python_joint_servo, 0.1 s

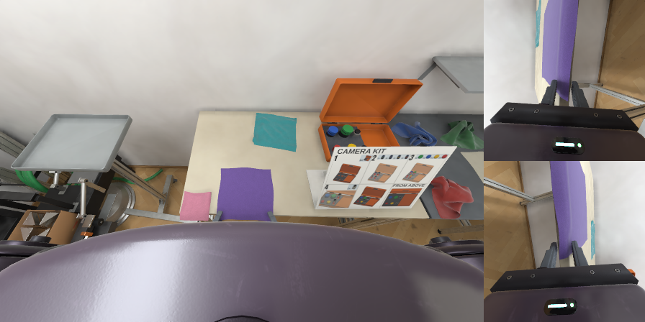R joints -9 40 -90 91 70 -1 -49, 263 -121 -7, 89 26 -38, 39 -1 92, 29. L joints -6 37 -93 90 70 -2 -50, 266 95 -7, 89 -28 -37, -38 1 -92, 28. Torso joints 833. Base. Head 0 60. Camera 132 -1 725, 49 0 -87, 0 -100 0
right.servo_j([-0.159, 0.698, -1.568, 1.587, 1.222, -0.012, -0.850])
right.gripper.move(0.029)
left.servo_j([-0.113, 0.648, -1.618, 1.563, 1.227, -0.032, -0.879])
left.gripper.move(0.028)
torso.move(0.833)
base.move(0.000, 0.000, 0.000)
head.move(0.001, 1.051)

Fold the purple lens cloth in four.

right.servo_j([-0.195, 0.694, -1.551, 1.590, 1.246, 0.036, -0.875])
right.gripper.move(0.000)
left.servo_j([-0.135, 0.640, -1.625, 1.567, 1.269, -0.010, -0.900])
left.gripper.move(0.000)
torso.move(0.835)
head.move(0.002, 1.050)
